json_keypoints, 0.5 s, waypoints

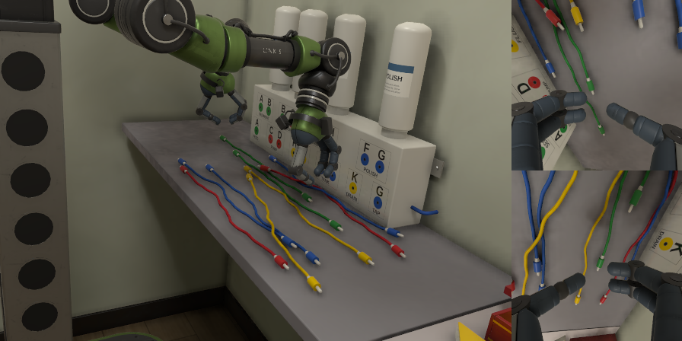R 386 -258 96, 23 -8 -97, 92 35 19, 26, tips 0 -22 130, 12 21 131, -12 21 131. L 394 176 97, 27 1 -96, -86 45 -24, 23, tips 0 20 128, 12 -20 130, -12 -20 130. Base. Camera -193 -993 436, 48 81 -34, 87 -48 9
{"right": {"points": [358.8, -248.5, 212.7, 365.3, -266.2, 91.9, 407.5, -250.2, 100.6], "thumb": [0.0, -22.1, 129.8], "index": [11.5, 20.9, 130.5], "middle": [-11.5, 20.9, 130.5]}, "left": {"points": [361.6, 175.0, 212.1, 375.7, 185.5, 91.5, 412.4, 166.1, 101.6], "thumb": [0.0, 20.0, 128.5], "index": [11.5, -19.7, 130.2], "middle": [-11.5, -19.7, 130.2]}, "base": [0.0, 0.0, 0.000]}

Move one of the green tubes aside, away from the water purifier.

{"right": {"points": [411.2, -260.9, 167.7, 401.9, -275.0, 46.7, 447.1, -277.9, 52.2], "thumb": [0.0, -22.1, 129.9], "index": [11.5, 21.0, 130.7], "middle": [-11.5, 21.0, 130.7]}, "left": {"points": [419.1, 151.7, 168.2, 412.4, 167.7, 47.3, 457.7, 162.8, 52.9], "thumb": [0.0, 21.8, 129.7], "index": [11.5, -21.1, 130.8], "middle": [-11.5, -21.1, 130.8]}, "base": [-0.1, 0.0, 0.000]}
